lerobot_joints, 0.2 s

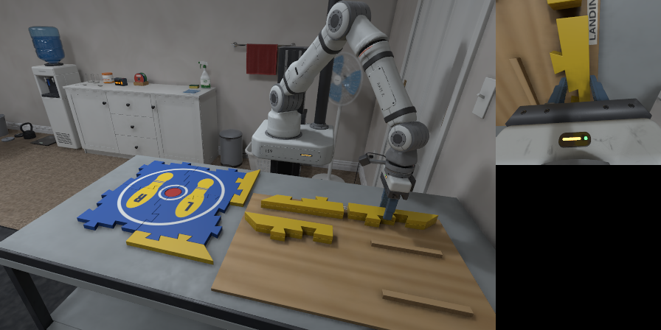R joints -41 42 99 -1 40 -50, 485 363 44, 0 -1 -100, -100 -2 0, 44. Torso joints 532. Base. Camera 1198 147 502, -86 -24 -45, -27 96 0
{"j1.pos": -40.7, "j2.pos": 41.5, "j3.pos": 98.5, "j4.pos": -0.7, "j5.pos": 40.2, "j6.pos": -49.9, "grip.pos": 40, "t1.pos": 531.5, "forward.pos": 0.0, "left.pos": 0.0, "turn_left.pos": 0.0}

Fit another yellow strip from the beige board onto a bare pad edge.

{"j1.pos": -40.6, "j2.pos": 41.7, "j3.pos": 98.3, "j4.pos": -0.6, "j5.pos": 40.2, "j6.pos": -50.0, "grip.pos": 30, "t1.pos": 531.4, "forward.pos": -0.1, "left.pos": 0.0, "turn_left.pos": 0.0}
